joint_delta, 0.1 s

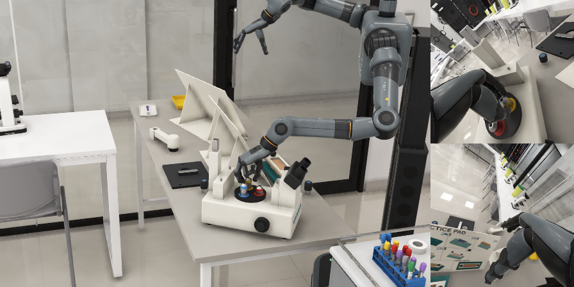R joints 97 38 -66 87 -113 87 -111, 562 68 493, 0 0 -100, 100 0 0, 96, tips 17 -13 122, 29 106 123, 6 107 125, -18 107 121. L joints -10 45 3 98 31 -54 27, 495 522 149, 0 -3 -100, -93 -36 1, 27, tips 17 -25 123, 25 -69 124, 6 -70 125, -14 -43 57. Torso joints 845. Base. Camera 279 2343 1059, 17 -90 -39, -98 -19 2

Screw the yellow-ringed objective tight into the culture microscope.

R500500500500500499500500t500500500 L552393497484253360775502t500502500i500500500m500500500r500502507 B500500500
